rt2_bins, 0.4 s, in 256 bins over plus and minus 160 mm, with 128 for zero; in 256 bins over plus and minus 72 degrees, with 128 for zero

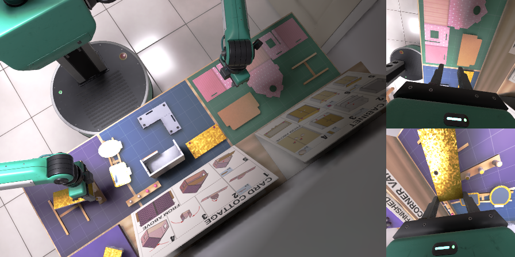R 611 -158 132, 29 -3 -96, -92 27 -29, 60. L 549 458 198, 0 0 -100, 100 -3 0, 36. Base. Camera 821 137 1288, -17 10 -98, 53 85 0

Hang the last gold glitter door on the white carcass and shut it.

0 126 198 153 150 92 88 138 128 128 128 128 128 128 172 128 128 128
